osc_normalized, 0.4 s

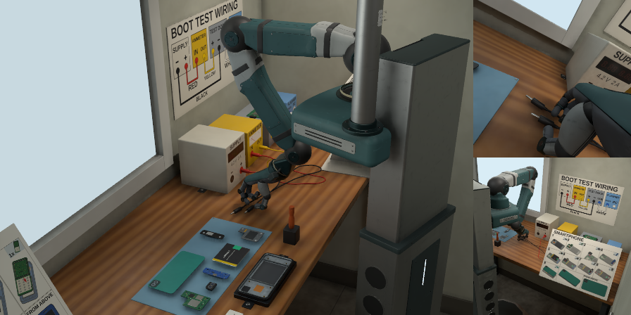R 333 137 827, 0 25 -97, 100 7 2, 11, tips 18 28 106, 18 65 108, 6 43 74. Base. Camera -763 1199 1755, 66 -61 -45, -69 -72 -4

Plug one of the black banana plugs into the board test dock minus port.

[0.002, 0.002, -0.069, 0.000, 0.000, 0.000, 0.92, 0.000, 0.032, 0.000, 0.000, -0.027, 0.001, 0.000, 0.000, 0.000, 0.000, 0.000, 0.000]
